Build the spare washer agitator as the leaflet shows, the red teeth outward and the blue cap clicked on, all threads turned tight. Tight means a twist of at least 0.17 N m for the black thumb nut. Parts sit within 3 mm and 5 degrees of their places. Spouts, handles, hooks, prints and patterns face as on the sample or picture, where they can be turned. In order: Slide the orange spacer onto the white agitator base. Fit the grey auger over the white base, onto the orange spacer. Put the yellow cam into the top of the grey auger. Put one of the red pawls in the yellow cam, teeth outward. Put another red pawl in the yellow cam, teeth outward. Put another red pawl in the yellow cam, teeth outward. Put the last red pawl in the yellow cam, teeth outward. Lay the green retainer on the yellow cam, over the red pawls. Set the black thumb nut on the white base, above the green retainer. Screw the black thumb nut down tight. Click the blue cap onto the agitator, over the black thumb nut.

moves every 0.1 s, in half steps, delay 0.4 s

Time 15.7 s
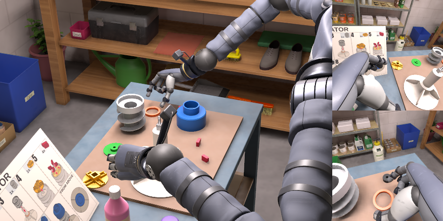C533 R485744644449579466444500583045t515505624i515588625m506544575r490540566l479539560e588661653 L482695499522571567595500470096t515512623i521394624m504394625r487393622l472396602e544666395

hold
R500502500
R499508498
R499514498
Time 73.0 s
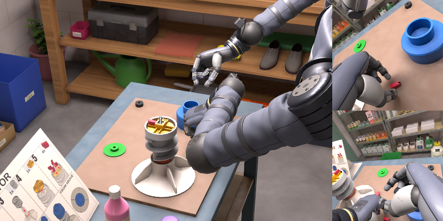C533 R522710610470557424407500537007t515531624i515563625m507543574r490540566l479539560e627646656 L518749595502600506595500469012t515472625i515434626m506456574r490460566l478461559e519698506

hold
hold
hold
Lt500494500i501506500
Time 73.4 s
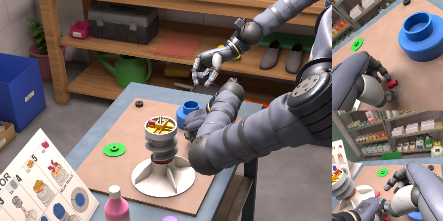C533 R522710610470557424407500537007t515531624i515563625m507543574r490540566l479539560e627646656 L518752595502600506595500469012t515472625i515434626m506456574r490460566l478461559e520698506

hold
Lt500494500i501506500
Lt500495500i500506500
Lt500495500i500506500
Lt500495500i501506500
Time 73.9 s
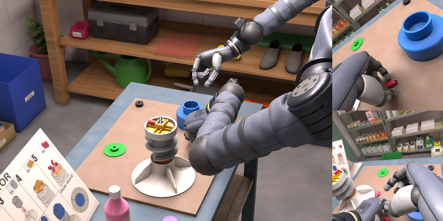C533 R522710610470557424407500537007t515531624i515563625m507543574r490540566l479539560e627646656 L518752595502600506595500469008t515470625i516437626m506457574r490460566l478461559e520698506

Lt500497499i501504499
Lt500493497i501508497m500500498r500500499l501500499
Lt501489496i502512495m500500497r500500497l501500497
Lt502488495i502512495m500500497
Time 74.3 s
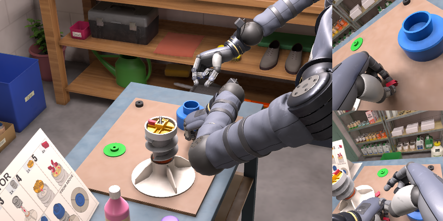C533 R522710610470557424407500537007t515531624i515563625m507543574r490540566l479539560e627646656 L518752595502600506595500469000t515464625i516443626m506457574r490460566l478461559e520698506

Lt502488496m500500497r500500497
Lm500500497r500500497l501500498
L500498500m500500497l501499498
L500494500m500500497r500500497l500500498
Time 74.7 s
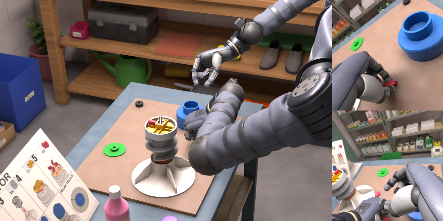C533 R522710610470557424407500537007t515531624i515563625m507543574r490540566l479539560e627646656 L518752595502600506595500469000t515464624i516445626m506456572r490460564l479461557e520698506

L499486498500502500500m500500497r500500497l500500498
L499476498500506500500
L496460497500514500500m500500497r500499498l500499498e473480492
L493444495500522500500e462472484
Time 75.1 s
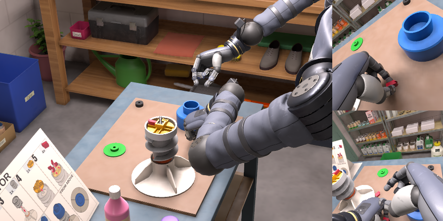C533 R522710610470557424407500537007t515531624i515563625m507543574r490540566l479539560e627646656 L518752595502600506595500469000t515464624i516444625m506456569r490460561l479460555e520698506

L490432489500528500500e456466476
L489422483500532500500m500499498r499499499l500499499
L486418478499536498500
L483416473499536498500
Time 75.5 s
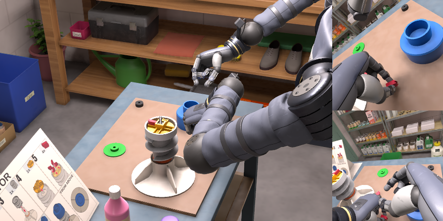C533 R522710610470557424407500537007t515531624i515563625m507543574r490540566l479539560e627646656 L518743594502600506592500460000t515464624i516445625m506456565r490460558l479460552e515695504

L481416467500536500500r500499499
L478418462500536500500e454448447
L475422457500538500500
L473426453499538498500
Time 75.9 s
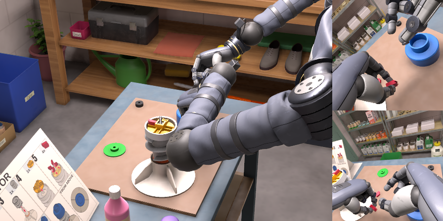C533 R522710610470557424407500537007t515531624i515563625m507543574r490540566l479539560e627646656 L515729591504600505581500441000t515464624i516445625m506455563r490459557l478459551e507689498

L473434449499536498500
L471442450499536498500
L472452451500536500500
L473460453502536499500
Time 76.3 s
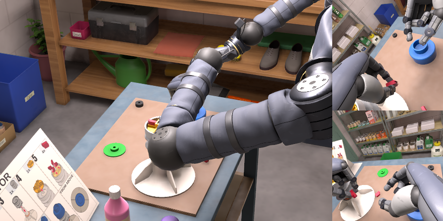C533 R522710610470557424407500537007t515531624i515563625m507543574r490540566l479539560e627646656 L511711582505600504561500421000t515464624i516445625m506455563r490458556l478459551e498678487

L476472454501536497500
L478480458499536498500
L480490463500536500500
L483496468500538500500
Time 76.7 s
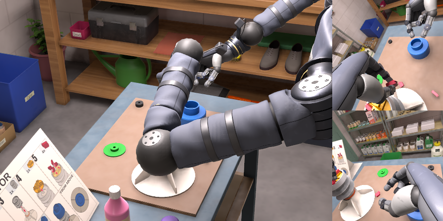C533 R522710610470557424407500537007t515531624i515563625m507543574r490540566l479539560e627646656 L504699570506600503535500406000t515464624i516445625m506455563r490458556l478459551e492669469

L485504472499538498500
L487508475500536500500
L489514479500536500500
L491518482500536500500
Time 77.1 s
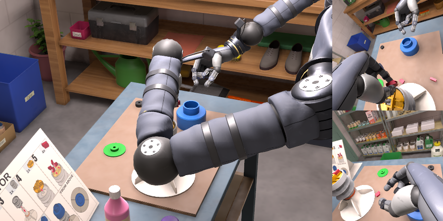C533 R522710610470557424407500537007t515531624i515563625m507543574r490540566l479539560e627646656 L500696563507600501513500401000t515464624i516445625m506455563r490458556l478459551e492667462

L493520486500536500500
L494522489500534500500
L496520493500528500500t503488496r500499499e499502507
L497514495498518501500
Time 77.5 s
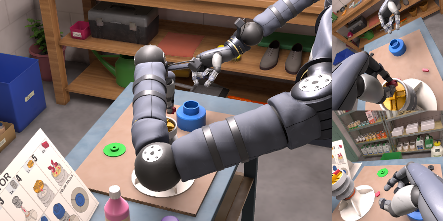C533 R522710610470557424407500537007t515531624i515563625m507543574r490540566l479539560e627646656 L497698557507600499482500402000t515464624i516445625m506455563r490458556l478459551e493668458

L498506496498510501500
L502502499500504500500
hold
L500500500
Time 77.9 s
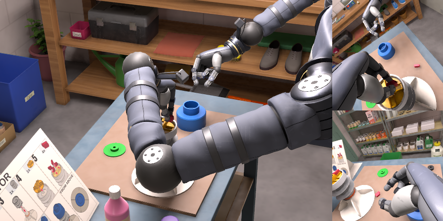C533 R522710610470557424407500537007t515531624i515563625m507543574r490540566l479539560e627646656 L496702556507600497463500407000t516464624i516445625m506455563r490457556l478459551e493669459

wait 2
L500502500503498501500
L498506501505496502500
L498512501507496501500
L500514500506496499500
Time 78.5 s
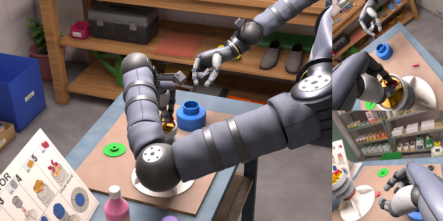C533 R522710610470557424407500537007t515531624i515563625m507543574r490540566l479539560e627646656 L496703556507600497461500408000t516464624i516445625m506455563r490457556l478459551e493669459

L500516500
L500516500
L500514500501500502500
L500512500
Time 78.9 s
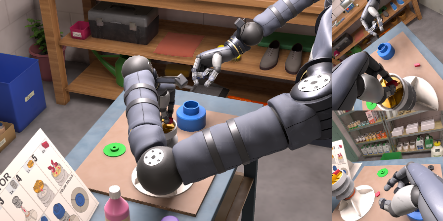C533 R522710610470557424407500537007t515531624i515563625m507543574r490540566l479539560e627646656 L496704556506600501463503407000t516464624i516445625m506455563r490457556l478459551e494670458

L500510500
L500508500
L500506500
hold
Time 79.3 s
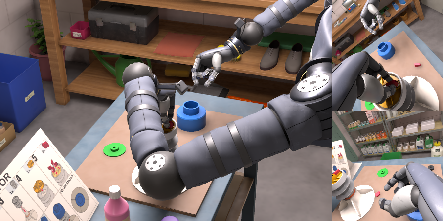C533 R522710610470557424407500537007t515531624i515563625m507543574r490540566l479539560e627646656 L496708556506600502464504407000t516464624i516445625m506455563r490457556l478459551e495673456

hold
L500500500t501491497i501508497
Lt500497499i500503499
Lt500501500i500499500
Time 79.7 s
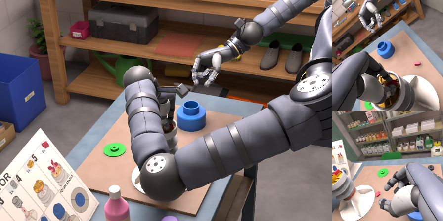C533 R522710610470557424407500537007t515531624i515563625m507543574r490540566l479539560e627646656 L496709556506600502464504407000t516464624i516445625m506455563r490457556l478459551e495673456

Lt500502500i500498500
Lt500503500i500497500
Lt501504500i500496500
Lt500504500i499494500m500502503r500500503l500501502
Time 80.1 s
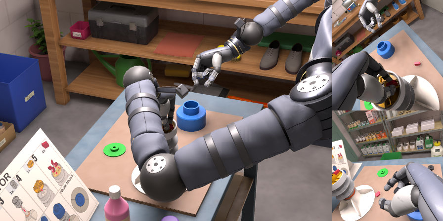C533 R522710610470557424407500537007t515531624i515563625m507543574r490540566l479539560e627646656 L496709556506600502464504407000t515464624i516444625m506455563r490457556l478459551e495673456

Lt500502500m500503505r500501504l500502505
Lm500501507r500502507l500501504
Lr500501504
Lm500500504r500499503l501500502
